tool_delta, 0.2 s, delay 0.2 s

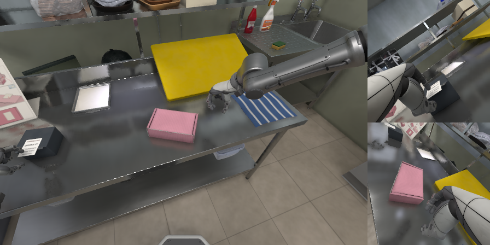R 151 491 510, 9 99 -7, -78 11 62, 36, tips 14 25 134, 25 77 135, 7 77 135, -11 43 72. L -608 537 294, -11 81 58, 15 59 -79, 18, tips 15 -27 134, 16 -74 135, 7 -47 80, -10 -43 72. Base. Head 0 49. Camera 1479, 0 75 66, 100 0 0

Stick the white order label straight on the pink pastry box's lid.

R500500500500500500499t500501500i500500500r500500499 L500491512500500500493t501494500i500504500m500500500r500500500 B500500500 E501500
